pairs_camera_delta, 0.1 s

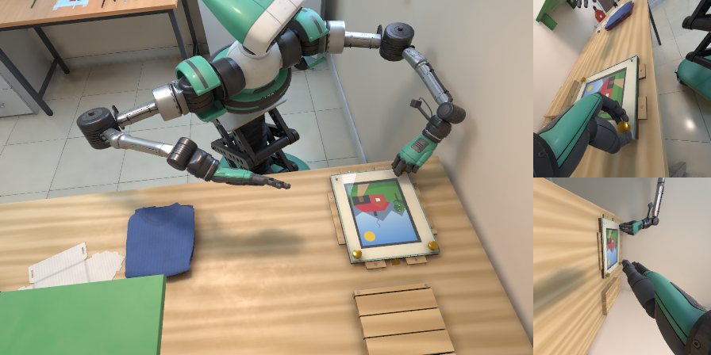R -36 80 838, 38 92 12, 90 -40 19, 30, tips 55 104 74, 27 144 97, 5 153 102, -18 145 97, -40 123 85. L 441 -30 1063, 7 56 82, 83 -50 26, 17, tips 16 -31 124, 23 -62 125, 6 -63 125, -10 -43 56, -22 -42 51. Base. Camera 922, -6 -56 -82

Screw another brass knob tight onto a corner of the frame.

R: position x=+0 y=+1 z=+0 grip=+1 thumb thumb_x=+0 thumb_y=+0 thumb_z=+0 index index_x=+0 index_y=+0 index_z=+0 middle middle_x=+0 middle_y=+0 middle_z=+0 ring ring_x=+0 ring_y=-1 ring_z=+0 little little_x=+0 little_y=+1 little_z=-1 | L: position x=+1 y=+1 z=+2 rotation rx=+0.5 ry=-0.5 rz=-0.2 grip=-15 thumb thumb_x=-1 thumb_y=-10 thumb_z=-3 index index_x=-1 index_y=+4 index_z=-1 middle middle_x=+0 middle_y=+6 middle_z=-2 ring ring_x=+0 ring_y=+1 ring_z=+0 little little_x=+1 little_y=+0 little_z=+0 | base forward=+0 left=+0 turn_left=+0.0
